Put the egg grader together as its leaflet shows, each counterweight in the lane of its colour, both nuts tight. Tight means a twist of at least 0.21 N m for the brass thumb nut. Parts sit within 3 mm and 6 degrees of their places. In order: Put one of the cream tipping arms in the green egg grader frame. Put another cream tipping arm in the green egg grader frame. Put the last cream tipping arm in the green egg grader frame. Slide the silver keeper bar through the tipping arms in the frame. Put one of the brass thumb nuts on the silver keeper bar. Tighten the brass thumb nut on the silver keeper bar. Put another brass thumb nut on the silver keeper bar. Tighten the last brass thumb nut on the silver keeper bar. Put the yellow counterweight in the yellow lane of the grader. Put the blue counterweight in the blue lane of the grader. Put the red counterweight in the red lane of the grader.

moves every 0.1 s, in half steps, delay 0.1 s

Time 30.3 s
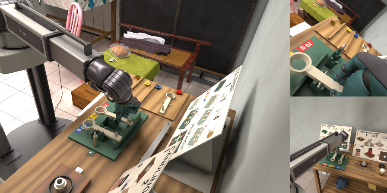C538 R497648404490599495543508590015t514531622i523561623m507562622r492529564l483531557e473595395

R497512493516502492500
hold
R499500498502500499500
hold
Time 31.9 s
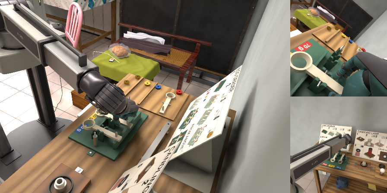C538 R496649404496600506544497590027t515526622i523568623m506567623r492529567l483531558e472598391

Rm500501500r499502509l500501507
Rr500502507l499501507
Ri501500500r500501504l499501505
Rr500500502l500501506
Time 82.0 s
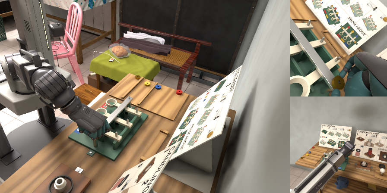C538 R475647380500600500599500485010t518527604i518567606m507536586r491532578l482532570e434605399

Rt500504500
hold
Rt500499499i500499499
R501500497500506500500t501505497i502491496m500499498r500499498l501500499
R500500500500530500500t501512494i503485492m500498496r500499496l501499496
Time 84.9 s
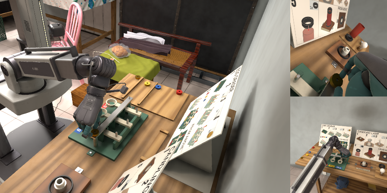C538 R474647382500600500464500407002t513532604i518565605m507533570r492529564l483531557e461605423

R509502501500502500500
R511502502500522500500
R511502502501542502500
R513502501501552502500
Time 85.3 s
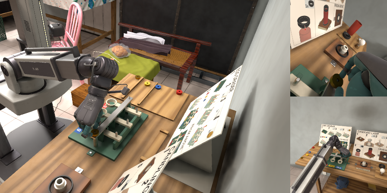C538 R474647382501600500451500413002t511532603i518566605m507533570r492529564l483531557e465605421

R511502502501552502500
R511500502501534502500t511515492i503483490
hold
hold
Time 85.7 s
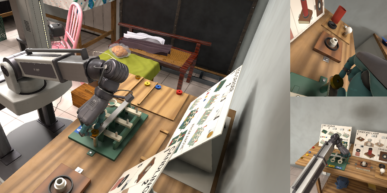C538 R474647382500600500431501427001t508533603i519566605m507533570r492529564l483531557e471604418

R508502499t509512495i502486493
R509502496t503504498i500495498r500500499
R510502492t498499500i500501500r500500499l501500500
Rt499498500i501501500r499500500l499500500
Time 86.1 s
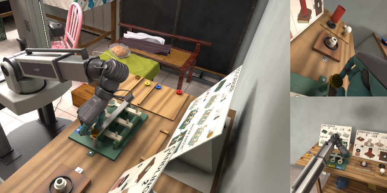C538 R474647382500600500431500428001t508534603i518567605m507533570r492529564l483531557e471605418

Rt500498501i501500500r499500500l499500500
R505500496500500500500t501498501i501500500r500500499l500500501
Rt501496501i500502500r501500500l501500500
Rt502491501i499506499m500500505r500500503l501500504
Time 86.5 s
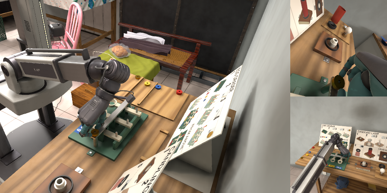C538 R475647381500600500431500428005t507531604i519569605m507533570r492529565l482531557e472604418

R502502499501498502500t507489502i499506499m500501510r500501506
R499502498501476502500t508494501i499503500m500502511l500501509
R499500498500450500500t506498499m499503510l500500505
R497500497500432500500t504501499m499503507r499501503l500500506
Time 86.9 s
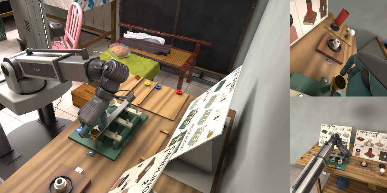C538 R475647381500600500444500417017t515522605i517574605m507534581r492530571l482531563e468605420

R497500497500428500500i500499500m500502505r499501503l500500505
R497500497499426498500r499501503
R499500498499426498500r500501503l500501503
R499500498499426498500m500500501r500501503l500501502
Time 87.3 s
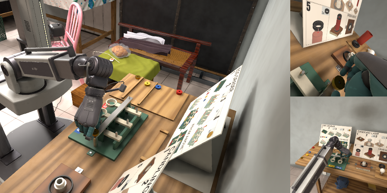C538 R475647381500600500493500400017t517522604i517573605m507536586r491531575l482531568e454605423

R501500497500430500500r500500502l500501502
R499500496499452498500r500500502l500501502
R499500498499478498500
hold
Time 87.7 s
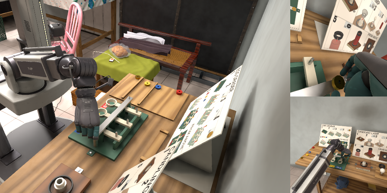C538 R475647381500600500528500404017t517523604i517573605m507536587r491531578l482532570e446606422

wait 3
R501502497
R502502499
hold
hold
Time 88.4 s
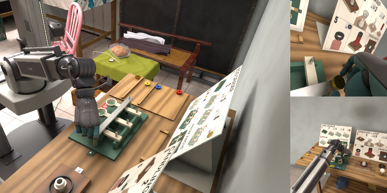C538 R475647381500600500528500404017t517523604i517573605m507536587r492531578l482532570e446606422

hold
Rt501503500i500497500
Rt501505500i500495500
hold
Ri500495500
Rt500502500i501495500
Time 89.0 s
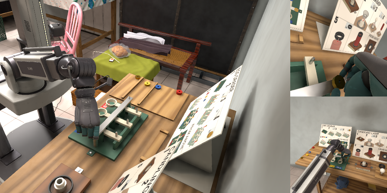C538 R475647381500600500528500404009t518528604i517567606m507536587r492531578l482532570e446606422

Rt500502500i500500499
Rt500503500i500501500
Rt500503500
Rt500503498i501494498m500500499r500500499l501500500
Rt501509495i503486493m500498496r500499496l501499497
Rt502516492i504480489l502499496
Rm500498496r500499496
R502500499500502500500t501518491m500498496r500499496l502500496
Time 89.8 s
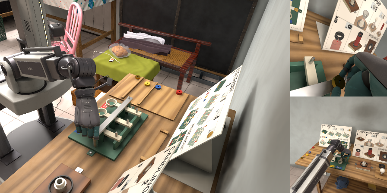C538 R475647381500600500528500404006t518529604i518566605m507534583r492531575l483531567e446606422

R501502504500506500500t502518491m500498496r500499496l501500496
R500502506500514500500m500499496r500499496
R499502509500524500500i504481489m500499496r500499496l501499496
R500502511500534500500m500499496r500499496l501500496
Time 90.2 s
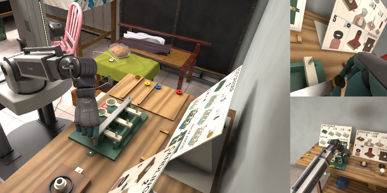C538 R475647381500600500521500402004t517531604i518567605m507533579r492530571l483531562e448606423

R500502511500544500500m500499496r500499496
R502500512498550501500m500499496r500499496l500500498
R502500512498554501500t506515492m500500497r500500496l500500498
R500502511500548500500
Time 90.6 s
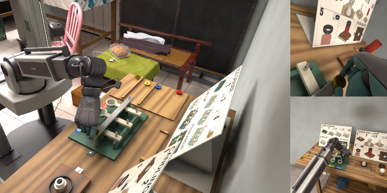C538 R476647382500600500490500400002t512532603i517568605m507531574r492528567l484531558e457605424

R497502510500530500500t506515492m500501498r500500497
hold
Rt507515492m500501498r500500497
hold
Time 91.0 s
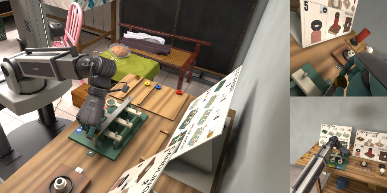C538 R476647382500600500474500403003t512532603i518568605m507532571r492528565l483531557e460605423

R495502510500514500500
R497502510500538500500
R498502511500550500500
R496502512500534500500
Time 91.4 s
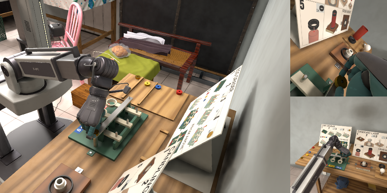C538 R477647382500600500460500408003t513533603i519568605m507533570r492528564l483531556e466605422

hold
hold
R491502510t504512495i502482491
R490502506t501505498i500492497r500500499
Rt500499500i499500500r500500501l500500499
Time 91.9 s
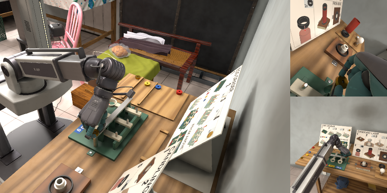C538 R477647382500600501452501412001t515534603i520568605m507533570r492528564l483531556e467605421

R491502505i499501500r499500500l500500499
R491502504t499498501i499501500r500500499l500500501
R491502499r500500499l500500501
Rt499497500i500500499
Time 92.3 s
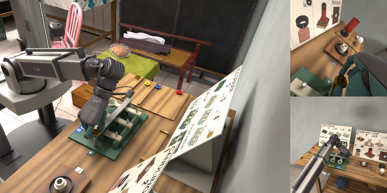C538 R476647382500600501451500413005t515532603i519571606m507533570r492528564l483531556e466605421

Rt498493500i499503499m500500504r500500503l500500502
Rt500491500i498504499m500502508r500500505l500500508
R501500497500502500500t502493501i498502500m500502509r499502509l500500506
Ri499500500m500503509r499501506l500501509
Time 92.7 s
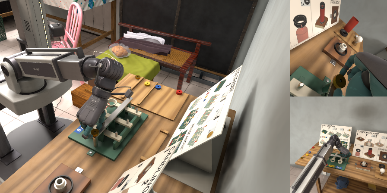C538 R476647382500600500451500413014t514524604i518574605m507534576r492528568l483530560e467605421

Ri500499500m500502507
R500496500i500499500m499501506r500502504l500501506
R503474503500496500500m499501504r500501503l500501505
R507454512500488500500r500501503l500501502
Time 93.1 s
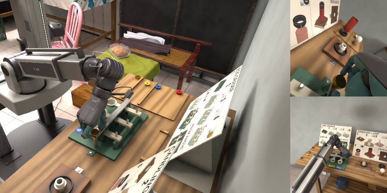C538 R476646382500600500450500413017t516522604i517573605m506536584r492530576l482531567e467603421

R524460544500462500500m500501502l500501502
R539480579500434500500l500501502
R550494605500416500500
R553500614500408500500
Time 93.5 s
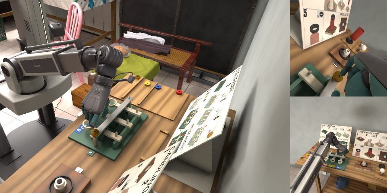C538 R481639393499600500481500402017t516522604i517573605m506536587r492531578l482532570e462599435

R557502619499406498500
R555502620501408497500
R554500621502408499500
R551500620502408499500
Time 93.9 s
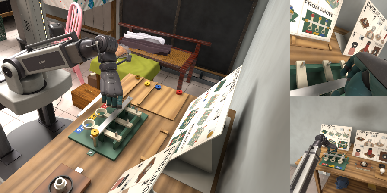C538 R493640418499600499546500411017t516522604i517573605m506537587r492531578l482532570e456600452

R547500621504410499500
R544502624504412499500
R542500625504412499500
R538500625504410499500
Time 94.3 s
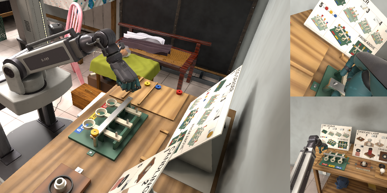C538 R502640444499600499590500456017t516522604i517573605m506537587r492531578l482532570e455601461

R532500627504410499500
R527500629504410499500
R522500629504408499500
R517502626504408500500
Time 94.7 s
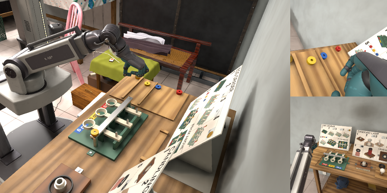C538 R508639471500600499598500518017t516522604i517573605m506537587r492531578l482532570e461600468

R512514620503412501500
R510530603503422501500
R505554569504448500500
R502574533504474500500
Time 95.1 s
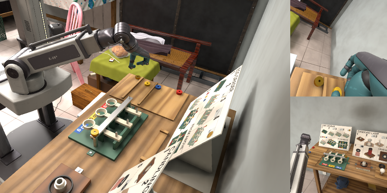C538 R510644495500600498572501570017t516522604i517573605m506537587r492531578l482532570e471604476

R499572509
R500554500502498499500
R501528497
hold
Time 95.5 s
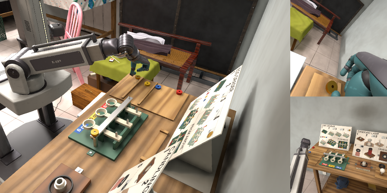C538 R510657497500600500567500574017t516522604i517573605m506537587r492531578l482532570e471614476

hold
hold
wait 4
R500514496501498502500
R500528496
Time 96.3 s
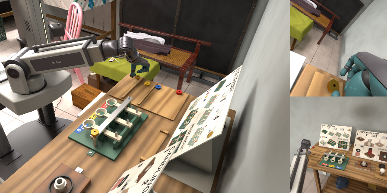C538 R510658497500600500567500575017t516522604i517573605m506537587r492531578l482532570e471615476

R501532497
R499524498
R501514497
R501504497
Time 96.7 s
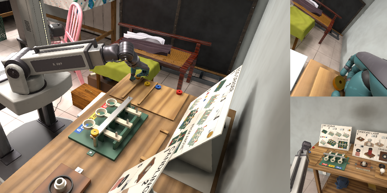C538 R510663497499600500566500575017t516522604i517573605m506537587r492531578l482532570e471619476

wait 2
Rt501503499i500497500
Rt501505499i500495500
Rt501505500
Ri501495500
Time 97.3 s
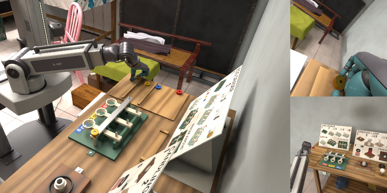C538 R511663497499600500566500575013t517526604i517570605m506537587r492531578l482532570e471619476

Ri500495500
Rt500502500i500495500
Rt500501500i500501500
Rt500500499i500498499m500499499r500500499
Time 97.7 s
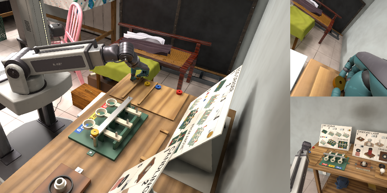C538 R511663497499600500566500575009t517528604i518567606m506537587r492531578l482532570e471619476

Rt500503498i501495497m500498496r500499496l501499497
Rt500505498i501493497l501499496
R501486497m500498496r500499496l502499496
R500462496t501507498i501493498m500498496r500499496l502499496
R498436490500502500500i501493497m500498496r500499496l501500496
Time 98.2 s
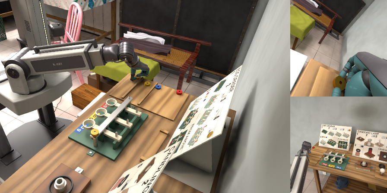C538 R511661497499600500566500575006t517528604i518565605m506534582r492530575l483531566e471617476

R496418480500504500500m500499496r500499496l501499496
R495414459500510500500m501499496r500499496l501499496
R494424434500514500500m501499496r500499496l501500496
R490446409502520499500m500499496r500499496
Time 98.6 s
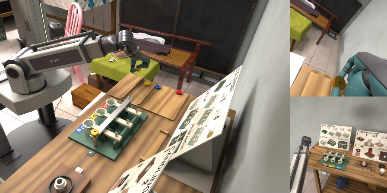C538 R510645491500600500570500571005t518529605i518565605m507533577r492529570l484530561e469603470

R487470389501524502500m500499496r500499496
R486488377501528502500m500500496r500500496l500500498
R485496373500530500500
R484500371500530500500
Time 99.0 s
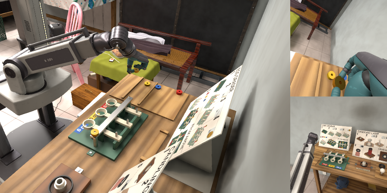C538 R507639469500600501582499558005t518529605i518565605m507532573r492528566l484531557e464600454

R484502371498528501500m500501498r500500497
R485502375499528503500
R487502383499528503500
R491504405498522501500
